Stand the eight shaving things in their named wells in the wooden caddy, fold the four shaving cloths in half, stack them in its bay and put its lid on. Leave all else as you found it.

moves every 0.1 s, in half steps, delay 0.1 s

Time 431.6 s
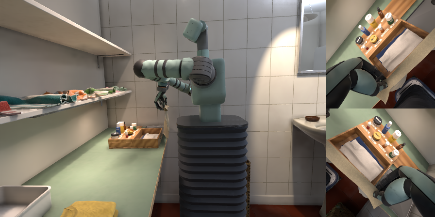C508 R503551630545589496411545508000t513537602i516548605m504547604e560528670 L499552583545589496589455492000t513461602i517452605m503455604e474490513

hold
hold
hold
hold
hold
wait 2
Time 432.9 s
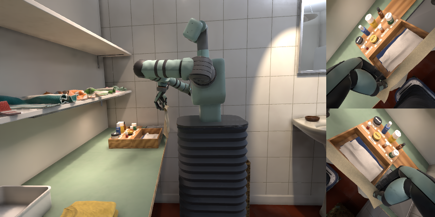C508 R502551630545589496411545508000t513537602i516548605m504547604e560529669 L498552583545589496589455492000t513461602i517452605m503455604e474490513

R472506501502500513500e487544482 L472506501502502513500
R467510502503500515500e485552473 L465510501503500515500
R462510502502500517500 L461512501501500519500
R461510501503500520500e488552468 L459512500501500519500e500512500
R460512503503500520500e490546469 L459512500503500520500
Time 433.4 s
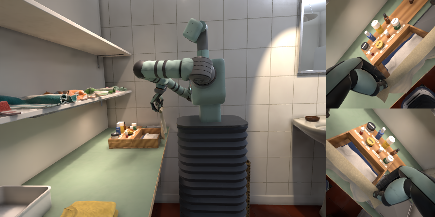C508 R494554630534594497406534508000t513537602i516548605m504547604e556540664 L490555584534594497594466492000t513461602i517452605m503455604e474491513

R460512503503500520500e487550461 L459512500503500520500
R460512503503500520500e486558451 L458514502503500520500
R460514503502500517500e483558445 L458516502502500517500
R461516501503500515500e481554444 L459516500503500515500
R461516501504500514500e479544447 L459518500502500513500
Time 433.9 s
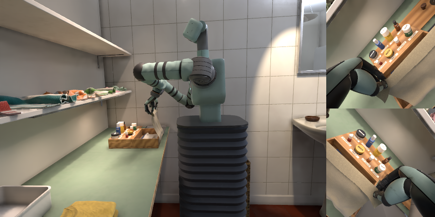C508 R481559632517598498402518509000t513537602i516548605m504547604e552554653 L477560585518598498598482491000t513461602i517452605m503455604e474494513

R460518503503500511500e481536453 L461522501500500512500
R461520504501500510500e482528458 L461522501501500510500
R462520502501500510500e484524463 L461522501502500508500
R461520501502500508500e484518471 L461522501502500508500
R462520502502500508500 L461522501501500510500
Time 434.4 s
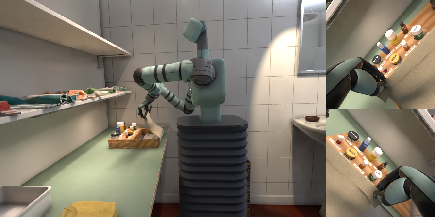C508 R469565633508600499401508509000t513537602i516548605m504547604e547563641 L465566586508600499599492491000t513461602i517452605m503455604e473500512

R464518503501500507500 L463520500501500510500
R467516502501500507500 L467518502
R474512501501500507500 L472514501502500505500
R481508501501500507500 L480510498502502505500
R488504500 L488506498
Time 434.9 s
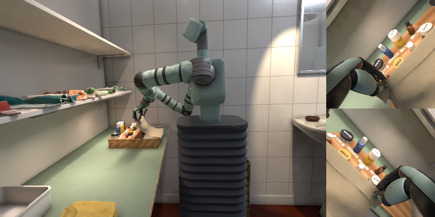C508 R458571634502600500400502508000t513537602i516548605m504547604e543565636 L454572587502600500600498491000t513461602i517452605m503455604e474506512

R494502499 L492504498501500503500
hold
hold
hold
hold
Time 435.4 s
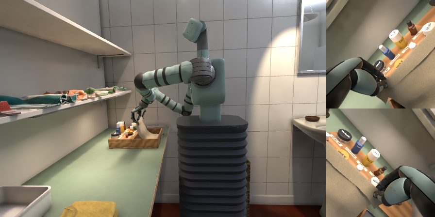C508 R457572634500600500400500508000t513537602i516548605m504547604e543565636 L453573587501600500600499491000t513461602i517452605m503455604e474506513

hold
hold
hold
hold
hold
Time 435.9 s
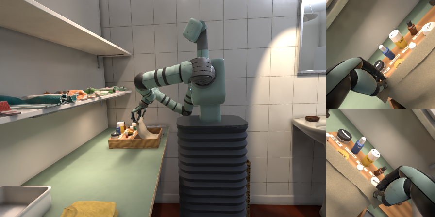C508 R457572634500600500400500508000t513537602i516548605m504547604e543565636 L453573587501600500600499491000t513461602i517452605m503455604e474506513

hold
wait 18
R501500498 L502500497
R501504498 L502504497
R503508499 L501510498
R503514499 L501514498
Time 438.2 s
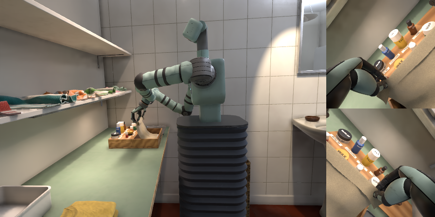C508 R457573634500600500400500508000t513537602i516548605m504547604e543565635 L453574587501600500600499491000t513461602i517452605m503455604e474507513

R501520498 L502520497
R501524498 L502524497
R501524498 L502524497
R501524498 L502524497
R503526499 L502524497
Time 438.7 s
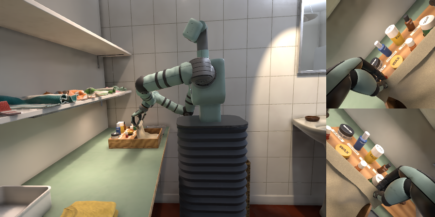C508 R457580634500600500400500508000t513537602i516548605m504547604e546567634 L453581587501600500600499491000t513461602i517452605m503455604e476512514

R503524499 L502524497
R504522497 L504524497
R506524497 L506524497500500500500
R513522498501502498500 L511522497499500497500
R515520497500500496500 L514520496500500496500
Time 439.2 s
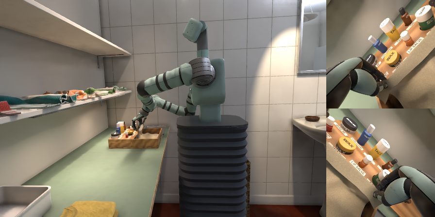C508 R457587634500600500400500509000t513537602i516548605m504547604e549568632 L453588587501600500600499491000t513461602i517452605m503455604e477516514

R517518498498500495500 L519520495500500496500
R520516497498500495500 L521518496500500496500
R521514496501500494500e511506492 L521512496498500495500e505522496
R523510497499500493500e511504492 L524508495499500493500e505524491
R527506497499500493500 L526504494499500493500
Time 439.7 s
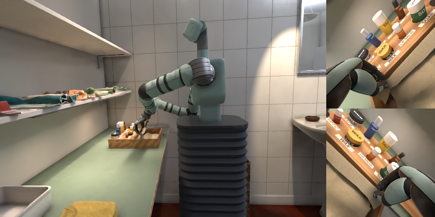C508 R462594633506600499401506509000t513537602i516548605m504547604e553569631 L459594586507600499599493491000t513461602i517452605m503455604e479522514

R528502495499500493500 L528502495499500493500
R528502495500500491500 L528502495500500491500
R527502497500500491500 L528502495500500491500
R527502497498500492500 L528500495499500493500
R527500497498500492500 L528500495498500492500
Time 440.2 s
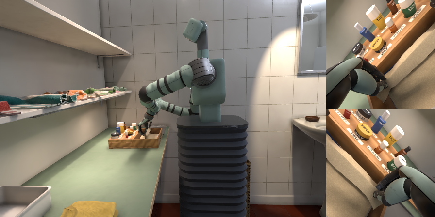C508 R470596632514599499401514509000t513537602i516548605m504547604e558569631 L466595585514599499599486491000t513461602i517452605m503455604e479523513

R527500497500500491500 L525502496499500490500
R524500498500500491500 L524502495499500493500
R518500496499500493500 L519500495499500493500
R514500496498500495500 L514498496
R511498497 L509498496499500497500
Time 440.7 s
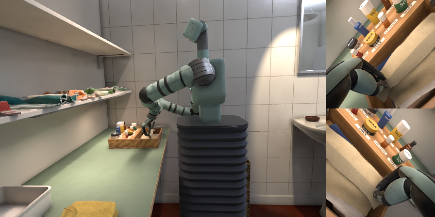C508 R476596632521598498403521509000t513537602i516548605m504547604e560569631 L472596585521598498597479491000t513461602i517452605m503455604e479524513

R507498499501500498500 L506498497
L505498498501500498500
L504498497
hold
hold
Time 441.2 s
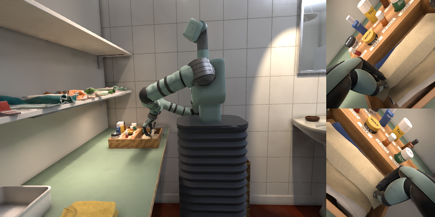C508 R477597632522597498403522509000t513537602i516548605m504547604e560569631 L473597585523597498597477491000t513461602i517452605m503455604e479525513

hold
R504498497 L502498497
R505498498 L505500496
R510502499499500497500 L508502498
R512506500 L513504498499500497500
R513508501 L515508497
R516508500501500498500 L517508498501500498500
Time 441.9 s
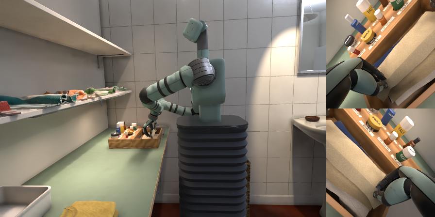C508 R479598632524597498403524508000t513537602i516548605m504547604e562569631 L475598585524597498597476491000t513461602i517452605m503455604e480525513

R516508500 L517508498501500498500
R514510499 L514510499
R510510499 L508512498
R503510499500500504500 L506512497500500504500e509518500
R501508498501500507500 L504508497501500507500e510522499
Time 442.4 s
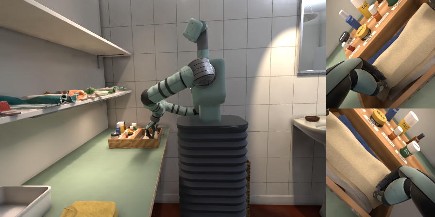C508 R482602632524597498403524508000t513537602i516548605m504547604e565569631 L478601585525597498596475492000t513461602i517452605m503455604e481528514

R501506498501500507500 L501506498501500507500e510520499
R500504500501500507500 L499504497501500507500
R500502500501500507500 L499502497502500508500
R500502500502500508500 L499502497502500508500
R498502499502500508500 L499502497501500507500e508516498
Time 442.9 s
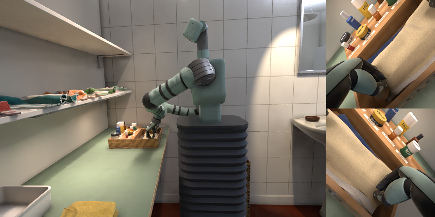C508 R482604632518598498402518509000t513537602i516548605m504547604e568570629 L478604585518598498598482491000t513461602i517452605m503455604e483532513

R499502497501500507500 L499502497500500509500e511522497
R499500497501500507500 L499502497501500510500
R500500500501500507500m500491496 L499502497502500508500
R500502500501500507500 L498500499501500507500
R498502499500500509500 L498502499501500507500e510514499
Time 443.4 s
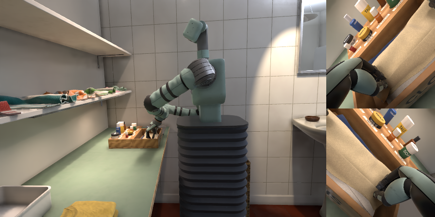C508 R481605632511599499401511509000t513537602i516548605m504547604e571570628 L477605585511599499599489491000t513461602i517452605m503455604e485535513

R498502499500500509500 L499502497501500507500e512520495
R498502499501500507500 L499500497501500507500e509518496
R499502497502500505500 L499500497501500507500e508514498
R500500500502500505500 L499500497502500505500e505510498
R500498500 L499500497502500505500
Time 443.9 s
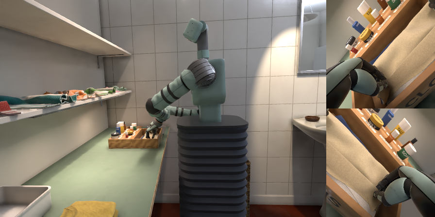C508 R480606632504600499400504509000t513537602i516548605m503547604e574570627 L476606585505600500600495491000t513461602i517452605m503455604e487539512

R501498498501502503500
R501498498501500503500
hold
hold
hold
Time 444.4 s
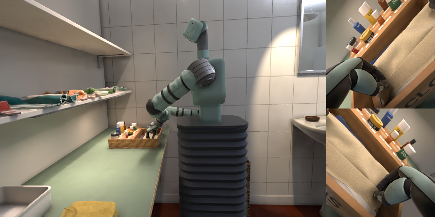C508 R480607632502600500400502509000t513537602i516548605m503547604e574570627 L476607585502600500600498491000t513461602i517452605m503455604e488540512

hold
R501498498501500503500 L499498497499500502500
Rt503520490i501485493m501494496 L499500497500500504500t503481490i499516493m501505498
R503498499501500503500t501504498i501495498m500500499 Lt501498498i500505498m501498500
R503500499500500504500t499493502i501502501m500503501 L502498497500500504500t500508501i502499500m501496501e508512498
R501500498500500504500t498486502i498508501m500507501 L502498497500500504500t501515502i503493500m501491501
R501498498500500504500t498489502i499505501m500504501 L501500498503500504500t500511502i502496500m500495501
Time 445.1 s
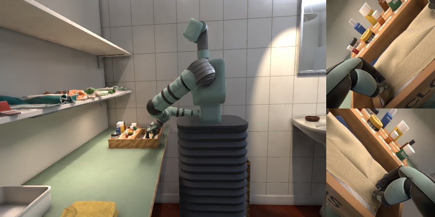C508 R480607632499600500400499509000t514536603i518548605m503549605e576570626 L476607585499600500600501491000t513464602i516452605m503453604e489541512

R501498498502500505500t499485501i500508500m500508500 L501500498503500504500t500513502i501492501m500492501
Rt500496501i500501500m500502500 L501498498500500504500t500504500i501497500m500497500
R501498498501500503500t500494500i500506500m500506500 L501498498500500504500t500507500i500493500m500493500
Rt501500500i500502500m500502500 Lt500501500i500499500m500498500
Rt500495500i500507500m500506500 Lt500506500i500494500m500494500
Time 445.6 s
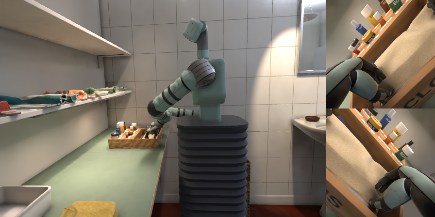C508 R479608633496600501400496508022t512521605i518555606m504556605e577570625 L475607585496600500600504491021t513478604i518444605m503444605e489542512

Rt500496500m500505500
Lm500496500
hold
hold
Rt500498500i500501500m500501500 Lt500502500i500497500m500497500
Rt500497500i500502500m500502500 Lt500503500
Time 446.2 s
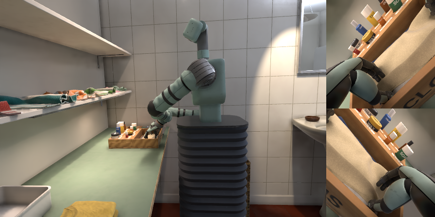C508 R479608633496600500400496508033t512517605i518562606m503562605e577570625 L476607585496600500600504491032t512483604i518438605m503438605e490542512

hold
Rm500502500
Rt500498500i500502500m500502500 Lt500503500i500497500m500497500
Rt500497500i500503500m500503500
L498496499
hold
Rt500498500i500502500m500502500 Lt501502500i500497500m500498500
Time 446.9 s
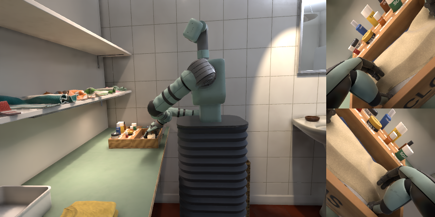C508 R479608633496600500400496508041t512513605i518566606m503566605e577570625 L475607585496600500600504491041t512488604i518434605m503434605e489542512

Rt501497500i500503500m500503500 Lt501503500m500497500
hold
R499496497 Lt500502500
Rt500498500i500502500m500502500 Lt500502500i499498500m500498500
Rt500497500i500503500m500503500 Lt500503500i499497500m500497500
Ri500502500m500502500
hold
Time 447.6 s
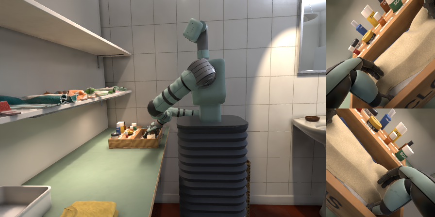C508 R479608633496600500400496508050t513508605i518571606m503571605e577570625 L475607585496600500600504491050t513492604i517430605m503429605e489542512

Rt500497500i500503500m500503500 L501498498t500502500i500498500m500498500
L499498497t500503500i500497500m500497500
R498498499t500497500m500503500 L498498499t500502500m500498500
R497498498t500496500i500503500m500503500 L497496498t500504500i500495500m500496500
R497496498i500503500m500503500 L497496498t500502500i500498500m500498500
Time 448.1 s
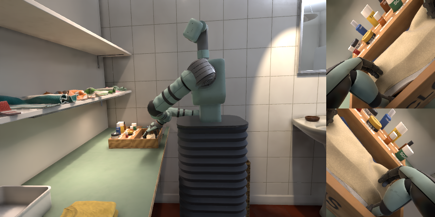C508 R479608633496600500400496508058t513504605i518574606m503575605e576570625 L474607585496600500600504491057t513495604i517426605m503426605e489541512

R496496500t500495500i500505500m500504500 L497498498t500505500i500495500m500495500
R496496500t500497500 L496498500t500502500i500498500m500498500
R497496498t500495500i500505500m500505500 L494496499t500506500i500493500m500494500
R497498498 L495496497t500502500i500498500m500498500
R497498498t500495500i500504500m500505500 L497498498t500506500i500494500m500494500
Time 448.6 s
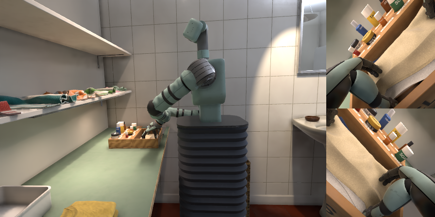C508 R477608633496600500400496508070t513498605i518581606m503580605e575570626 L473607585496600500600504491069t513501604i517420605m503420605e489541512

R497496498 L496498500t500502500i500498500m500498500
R496496500t500496500i500504500m500505500 L496496500t500506500i500495500m500494500
R496496500 L497496498i500496500m500494500
Lm500496500
Li500499500
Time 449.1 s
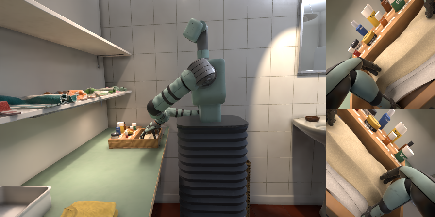C508 R476608633496600500400496508080t513493604i518586605m503585605e573570626 L472607586496600500600504491080t513507604i517414605m503414605e489541513

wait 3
L501498498
R500496496
hold
hold
R501498498
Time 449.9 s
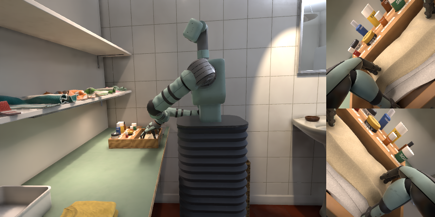C508 R476608633496600500400496508080t513493604i518586605m503586605e573570626 L471607586496600500600504491081t513508604i517414605m503414605e489541513

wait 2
Lm501499500
R501494498
R501492498 L500494496
R501488498 L500488496m500499501
R501482498 L501482498499500497500
R501478498499500497500 L501478498m499500500
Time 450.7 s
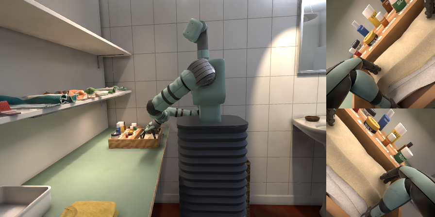C508 R475606633496600500400496509080t513493604i518586605m503586605e573570626 L471606585496600500600504491081t513508604i517414605m504413605e488541512

R501474498500500496500 L501474498500500496500
R501470498500500496500t500501500i500499500m500499500 L501472498t500498500i500501500m500502499
R500472500499500493500e482500504 L499472497500500496500t500493502i500502501m501500500
R501474498499500493500t500504500i500496500m500496500 L501474498499500493500t500498500i501500500m500501500
R502480497500500491500t500508501i500496501m500498500 L501480498499500490500t500497500i500503500
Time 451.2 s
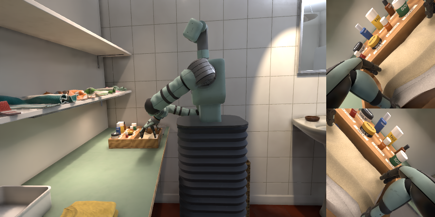C508 R475600633501600500400501509078t513494604i518585605m503585605e570570628 L471600585501600500600499491077t513505605i517415606m504414605e486538511

R501484498500500488500t500501500i500499500 L503486499499500490500t500491501i500506501m500504500e490486501
R501486498499500490500t500503500i500496500m500495500 L503486499499500490500t500501500i500500499m500501500e489482503
R503486499499500490500t500506500i500496500m500497500 L503486499499500490500t500497500i500503500m500505500e490482501
R503486499499500490500t500500499i500501500m500499500 L504486497499500490500t500500499i500502499m500505500e490480501
R504488497499500490500t500504500i500498500m500496500 L502488497499500490500t500494499i500508500m500509500e490480501
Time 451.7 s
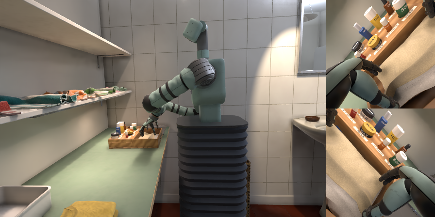C508 R476596633510599499401510508066t513501605i518579606m503580605e565570630 L472596586510599499599490491070t513501605i518419605m504418605e484535511

R502488497499500490500t500504500i500497500m500495500 L502488497500500488500t500498500i500503500m500502500e490480501
R504488497501500489500t500509500i500491499m500491500 L504490497500500488500t500488500i500509500m500505500e490482501
R504490497501500489500t500505500i500491499m500489500 L504492497499500490500t500498500i500503500
R504492497499500490500t500507500i500490500m500488500 L504492497499500490500t500493500i500508500m500509500
R505494498499500490500t500510500i500489500m500489500 L505492498500500491500t500492500i500510500m500512500
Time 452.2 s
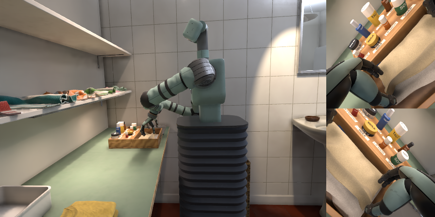C508 R477594633520598499402520508051t513508605i518571605m503570605e561569632 L472594585520598498598480491053t513492605i518428605m504425605e481530511

R505494498499500490500t500508500i500495500m500499500 L505496498500500491500t500491500i500511500m500512500
R504494497499500490500t500499500i500499500m500499500 L505496498499500490500t500491500i500512500m500512500
R504496497499500490500t500501500i500496500m500495500 L504496497499500490500t500490500i500513500m500512500
R504496497500500491500t500506500i500490500m500488500 L504496497500500491500t500489500i500506500m500511500
R504494497499500493500t500512500i500488500m500488500 L505496496499500493500t500488500i500506500m500511500
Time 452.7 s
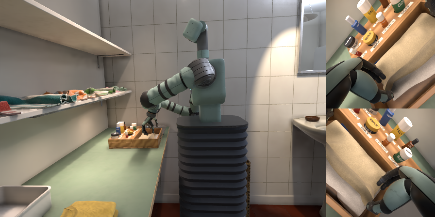C508 R478594633529596497405529508037t513513605i518563605m503562605e557569633 L474594585529596497595471492024t513481605i518444606m504443606e481530511

R504496497499500493500t500512500i500487500m500488500 L504496497499500493500t500495500i500506500m500506500
R504496497t500505500i500494500m500494500 L504496497t500494500m500505500
R504496497499500497500t500504500i500494500m500495500 L504496497499500497500t500492498i500505499m500503499
Rt500505500 Lt501483494i500509496m500506497
Lt500498500i500501500m500501500
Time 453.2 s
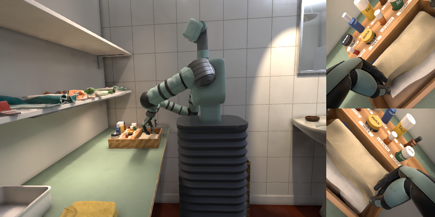C508 R479593632534594497406534508010t513526605i518549606m503548606e555568634 L474593585534594497594466492000t513466604i518453605m504453605e481530510

Rt500505499i500498499m500499499
Rt500508497i499494498m500497498 Li500498501
Rt500502500i500500499m500499500
Ri500501500 Lt500501500m500499500
R502498497m500501501 L503498499e500492504
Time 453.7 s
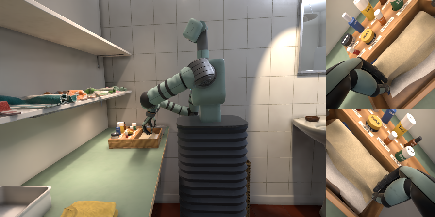C508 R479593632534594497406534508001t513532604i517545604m503546605e555568634 L474593585534594497594466492003t513468605i518453605m504453605e481530510

R503500495m500501500 L503500502e500488509
R506504494 L502504505e500488512
R507508495 L502506508e503492515
R508508493 L504506509e505492516
R508508493 L506508510e506494517
